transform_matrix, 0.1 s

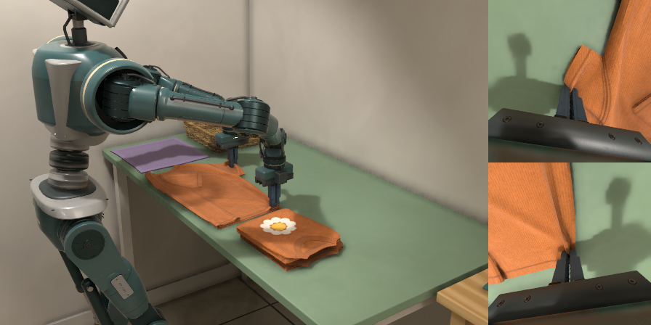R 517 -194 816, 1 0 -100, 100 3 1, 4. L 575 149 818, 3 0 -100, -100 0 -3, 3. Base. Camera -414 -1523 1579, 49 79 -36, 85 -53 -1
right matrix: -0.032 0.999 0.011 0.517 0.999 0.032 -0.004 -0.194 -0.004 0.011 -1.000 0.816; gripper: 0.004
left matrix: -0.001 -1.000 0.029 0.575 -1.000 0.001 0.001 0.149 -0.001 -0.029 -1.000 0.818; gripper: 0.003
base: 0.000 0.000 0.000

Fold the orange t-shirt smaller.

right matrix: -0.033 0.999 0.033 0.519 0.999 0.033 0.000 -0.195 -0.001 0.033 -0.999 0.820; gripper: 0.006
left matrix: 0.000 -0.998 0.061 0.582 -1.000 0.000 0.003 0.149 -0.003 -0.061 -0.998 0.824
